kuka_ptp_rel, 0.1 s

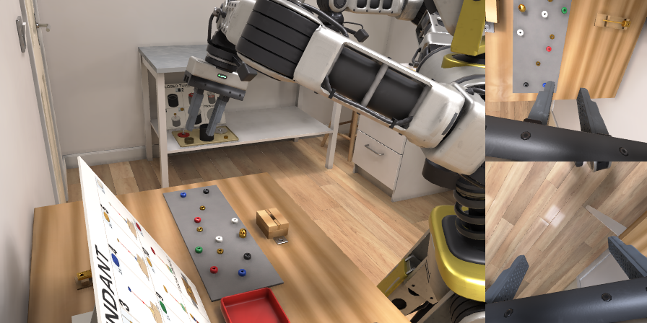R joints 1 107 14 124 112 -93 37, 308 -348 207, 0 0 -100, 0 100 0, 110. L joints 113 12 -103 83 96 -92 13, 501 52 203, 25 23 -94, 78 53 33, 32. Torso joints 410. Base. Camera 230 778 506, 22 -87 -44, -96 -26 4

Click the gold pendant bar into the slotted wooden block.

R: PTP_REL {A1 -0.04, A2 0.06, A3 0.05, A4 0.03, A5 0.04, A6 0.03, A7 0.04}
L: PTP_REL {A1 -0.94, A2 1.13, A3 -1.70, A4 0.52, A5 -3.00, A6 1.17, A7 -6.80}
